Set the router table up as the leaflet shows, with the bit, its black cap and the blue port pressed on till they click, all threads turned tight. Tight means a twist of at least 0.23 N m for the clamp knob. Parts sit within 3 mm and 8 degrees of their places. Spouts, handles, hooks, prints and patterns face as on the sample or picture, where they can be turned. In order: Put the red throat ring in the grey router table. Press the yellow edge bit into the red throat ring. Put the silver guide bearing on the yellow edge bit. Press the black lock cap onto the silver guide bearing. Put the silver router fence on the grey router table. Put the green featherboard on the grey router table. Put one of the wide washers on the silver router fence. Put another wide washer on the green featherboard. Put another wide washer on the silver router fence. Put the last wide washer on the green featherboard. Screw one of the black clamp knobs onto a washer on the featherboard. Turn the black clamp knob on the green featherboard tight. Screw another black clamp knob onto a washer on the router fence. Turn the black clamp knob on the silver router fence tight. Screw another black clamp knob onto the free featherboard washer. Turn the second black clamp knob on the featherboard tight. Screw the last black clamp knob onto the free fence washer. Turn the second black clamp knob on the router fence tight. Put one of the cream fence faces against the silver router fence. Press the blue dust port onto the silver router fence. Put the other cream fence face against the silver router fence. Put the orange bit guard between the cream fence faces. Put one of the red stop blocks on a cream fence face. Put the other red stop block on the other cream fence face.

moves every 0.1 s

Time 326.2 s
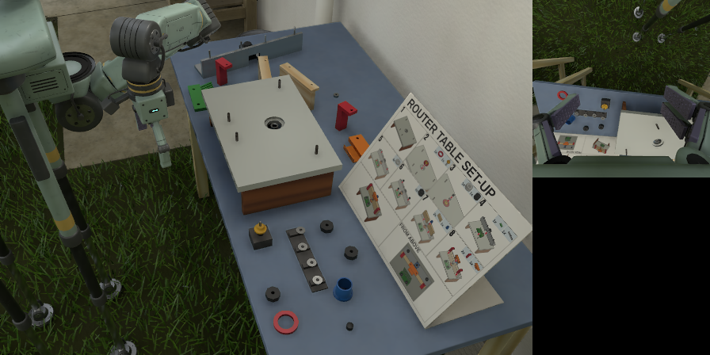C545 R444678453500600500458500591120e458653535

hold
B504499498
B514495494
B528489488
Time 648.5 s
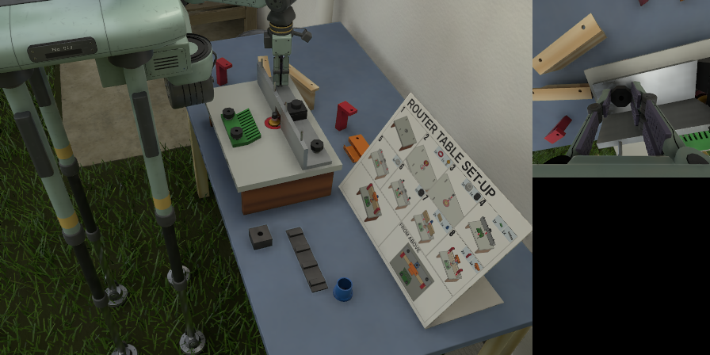C545 R510717574501600500496500400031e429671611

R498500501501556500500e498501500
R498500501501557500500e500502500
R499500501501555500500e499498499
R499500501501555500500e499497499
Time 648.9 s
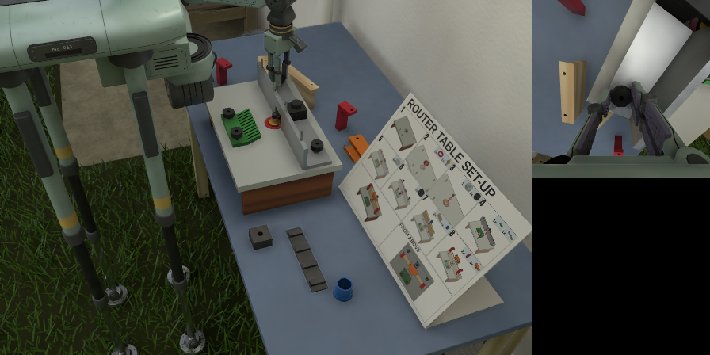C545 R510717574501600499431500428031e429671612

R499500502501556500500e500498499
R499500502501557500500e500501500
R499500502501557500500e500501500
R499500502501557500500e498497499
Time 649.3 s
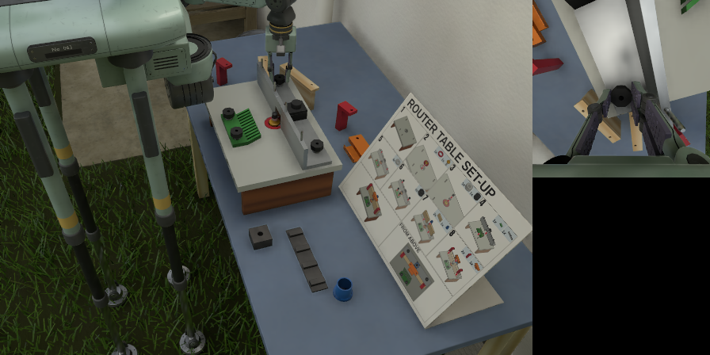C545 R510717574500600499401500512031e429672612

R500500502500556500500e499499500
R500500502500556500500e499497499
R500500502500556499500e497498499
R500500501500556499500e500499499
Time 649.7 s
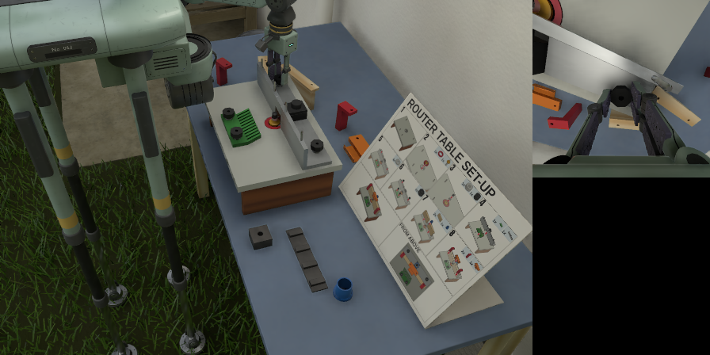C545 R510717574499600499442500581031e429671611

R500500501500557499500
R500500501500555500500e506522507
R500500501500550500500
R500500501500536500500
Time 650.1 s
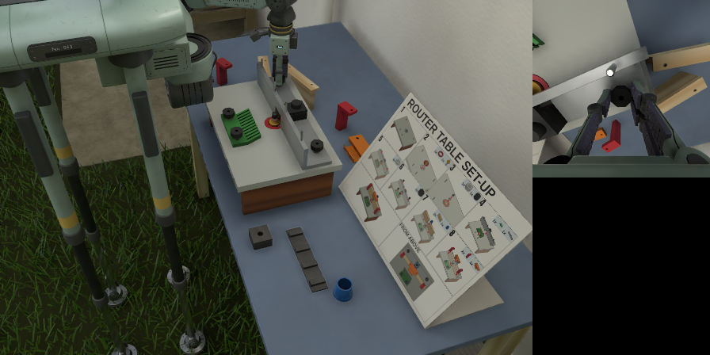C545 R510717574499600500518500598031e432678613

R500500501500521500510
hold
R500500500
R500500500500500500500
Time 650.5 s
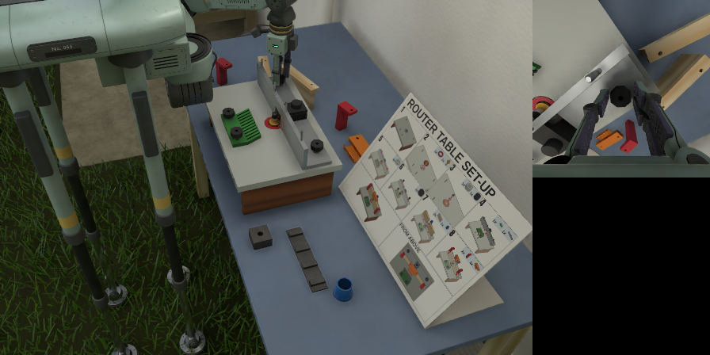C545 R510717574499600500536500593041e433681614

R500500500500493500500
R500500500500472500500e494484496
R500500500500453500500
R500500499500446500500
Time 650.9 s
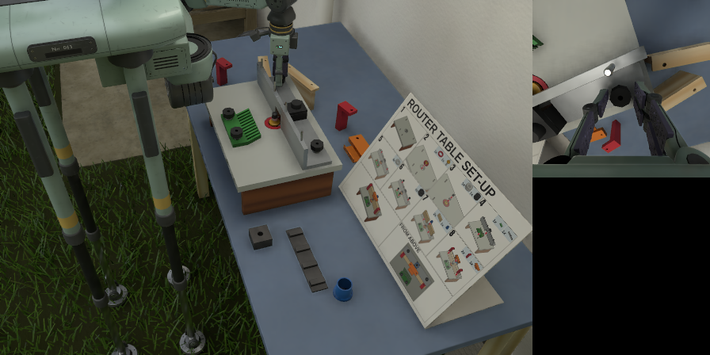C545 R510717574499600500500500600041e431675613

R500500499500443499500
R500500500500444499500e489473490
R500500500500443500500
R500500500500445500500e492469487
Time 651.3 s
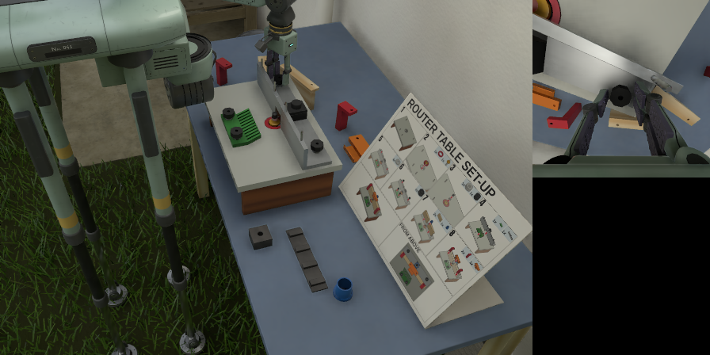C545 R510717574500600500426500568041e427664609

R500500500499443500500e494483492
R500499500500443499500e497498499
R500500501500444499500e499502500
R500500500500443500500e500503501
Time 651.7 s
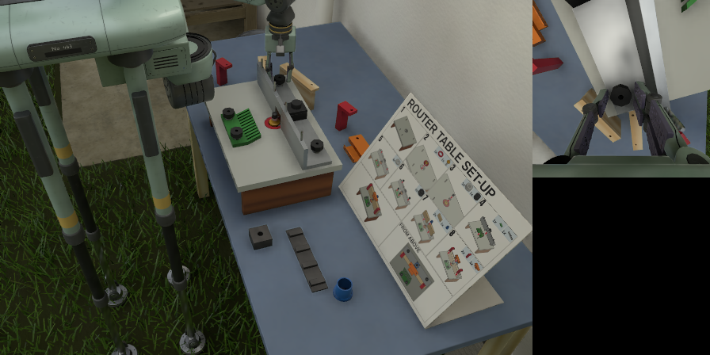C545 R510717574500600500400500502041e425659607

R500500500500443500500e500499499
R501500500500444500500e501499500
R500500500500443500500e500499500
R500500500500444500500e500497499
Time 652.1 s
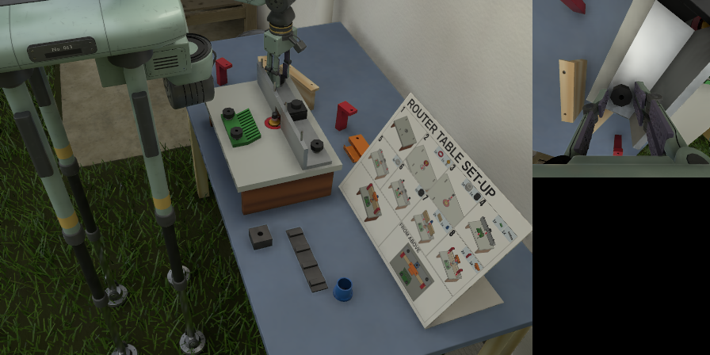C545 R510717574500600500439500420041e425659607

R500500500500444500500e499500500
R500500500500443500500e500504502
R500500500500442500500e500502501
R500500501500444500500e500502501
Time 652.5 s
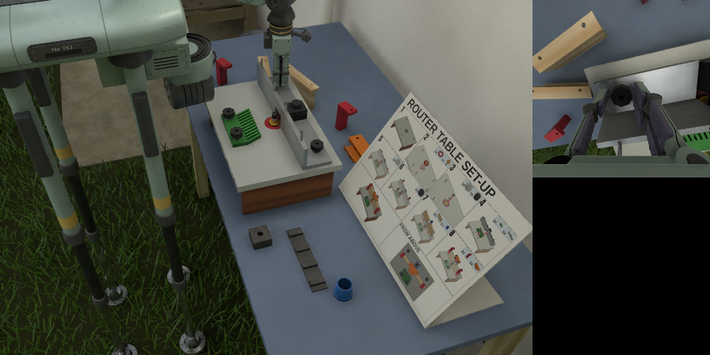C545 R510717574500600500508500400041e426659607

R500500500500444500500e500497499
R500500500500444500500e500499500
R500500500500443500500e500500500
R500500500500443500500e500499500
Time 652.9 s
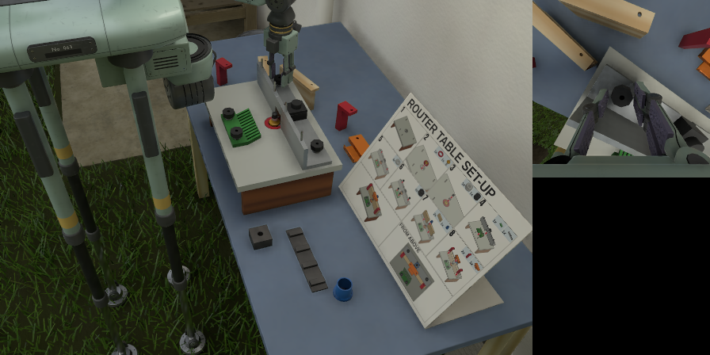C545 R510717574500600500585500447041e426659607

R500500500500444500500e501500500
R500500500500444500500e500497499
R500500500500449500500e501502501
R500500500500464500500e501502501
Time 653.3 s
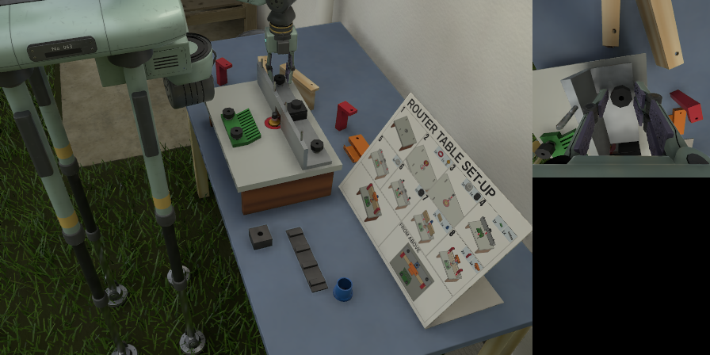C545 R510717574500600500597500524041e426659607

R500500500500481500500
R500500500500492500500
hold
hold
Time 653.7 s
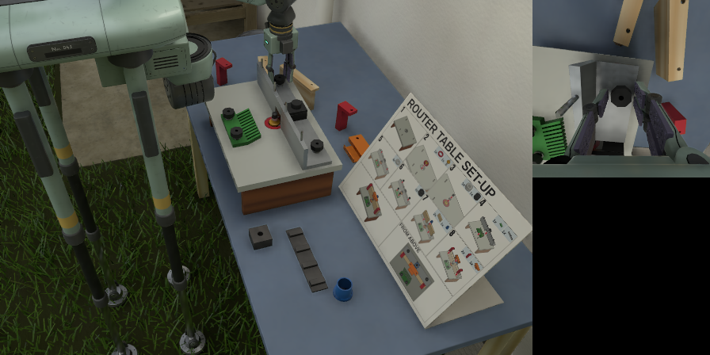C545 R510717574500600500591500541041e426658606

R500500500500500500486
hold
hold
hold
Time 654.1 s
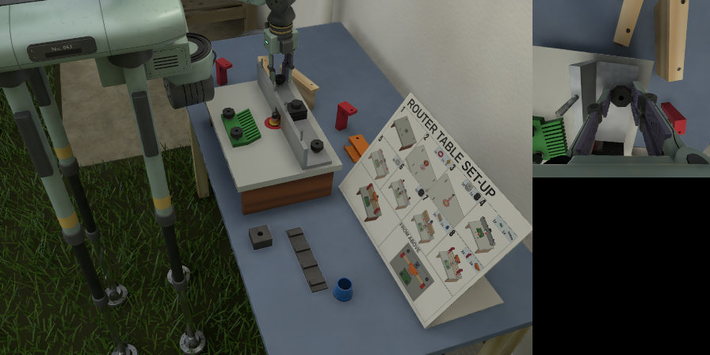C545 R510717574500600500591500541032e426658606

hold
hold
R500500500500501500494
R500500500500517500500
R500500500500539500500
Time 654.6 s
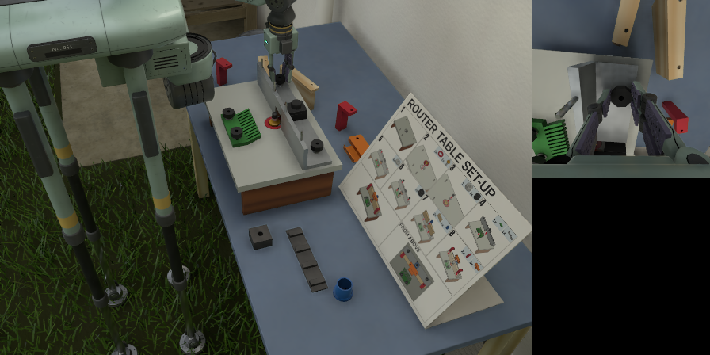C545 R510717574500600500595500532031e426660607

R500500500500551500500e508529512
R500500500500556500500
R499500500500557500500e505516505
R499500500500557500500e502508502
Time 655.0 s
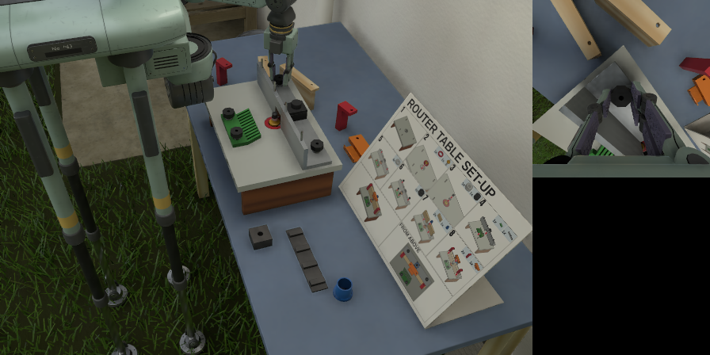C545 R510717574500600500589500454031e429670611

R499500500500555500500e498501500
R499500500500555500500e501504501
R499500500500556500500e499500500
R499500500500556500500e499501500
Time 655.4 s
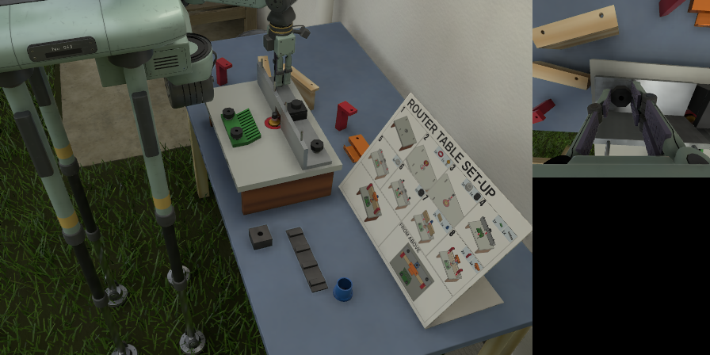C545 R510717574500600500527500404031e429671612

R499500500501556500500e498500500
R499500501501557500500e500504501
R499500501500557500500e499500500
R499500501501556500500e496496499
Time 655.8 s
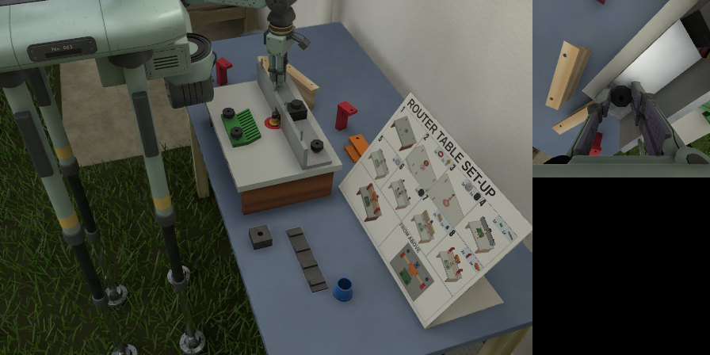C545 R510717574500600499447500415031e429672612

R499500501501555500500e497499500
R499500501501556500500e497497499
R499500501500557500500e500503501
R499500501500557500500e498500500
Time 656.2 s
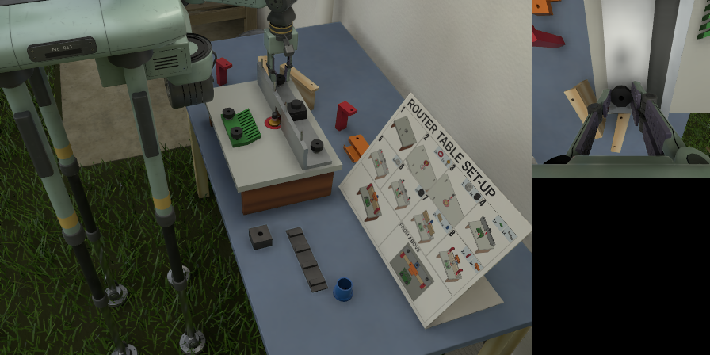C545 R510717574500600499402500482031e429672612

R499500502500556500500e498500500
R499500502500557499500e498498498
R500500502500557499500e496498499
R500500501500557499500e499499499
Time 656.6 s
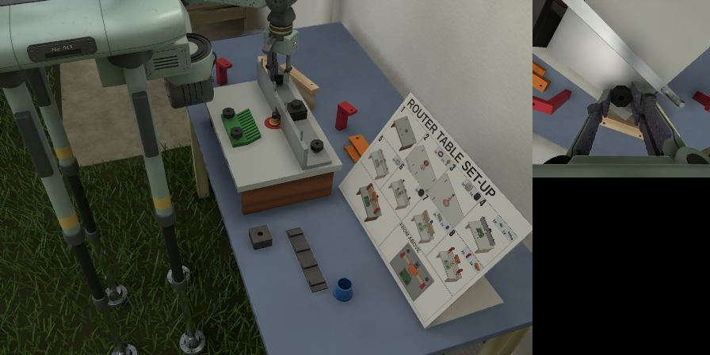C545 R510717574500600499420500560031e429671611

R500500501500556499500e498496498
R500500501500555500500e500505502
R500500501500556500500
R500500501500555500500e508525507
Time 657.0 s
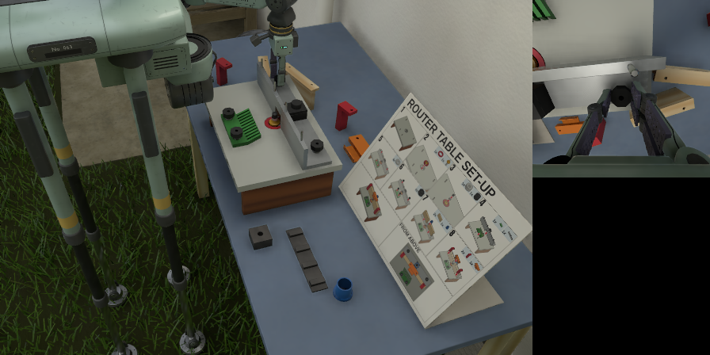C545 R510717574499600500480500598031e430674613

R500500501500544500500
R500500501500528500510
R500500501500513500500
hold
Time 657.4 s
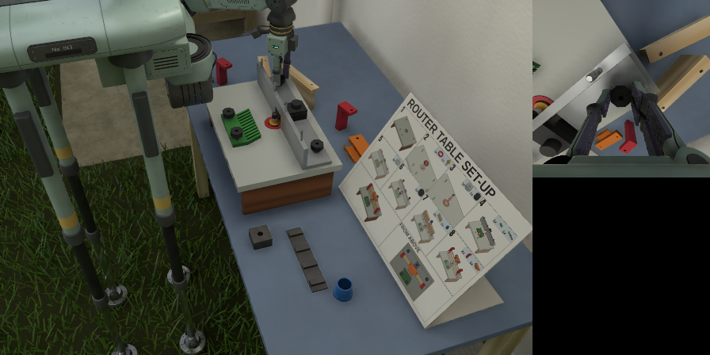C545 R510717574500600500535500594033e433680614

hold
R500500499500499500500
R500500499500483500500
R500500500500461500500e490481496
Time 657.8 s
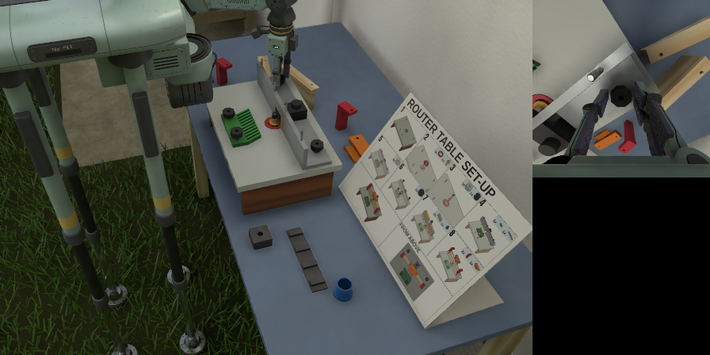C545 R510717574499600500527500596041e432679614

R500500500500448500500
R500500500500445500500
R500500500500443499500e489474491
R500500500500444499500
